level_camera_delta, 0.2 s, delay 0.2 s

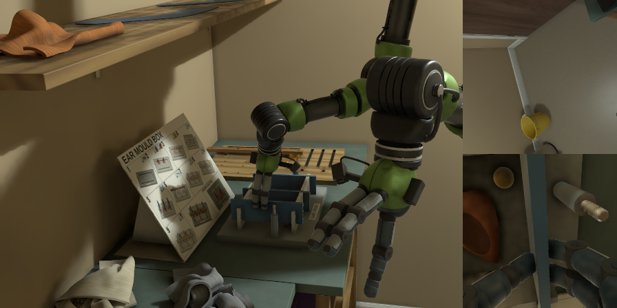R 48 602 1394, -19 97 -13, -23 -17 -96, 3, tips 0 -10 144, 12 10 146, -12 10 146. L 130 366 641, -52 69 -50, 50 72 48, 126, tips 0 75 145, 12 -74 147, -12 -74 147. Base. Camera 690, -2 31 95, 100 5 0

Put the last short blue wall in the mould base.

R500512500500500500497t500524487i500480490m500479489 L500500500500500500500 B500500500
